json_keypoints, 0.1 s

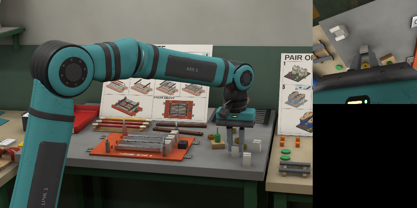R 722 -259 27, 0 0 -100, -26 97 0, 21. Camera -598 -880 598, 79 54 -28, 55 -83 -4
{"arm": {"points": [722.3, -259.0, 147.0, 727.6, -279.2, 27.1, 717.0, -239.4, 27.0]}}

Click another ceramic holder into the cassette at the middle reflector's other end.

{"arm": {"points": [721.6, -257.7, 162.4, 724.4, -267.8, 42.4, 719.1, -248.3, 42.3]}}
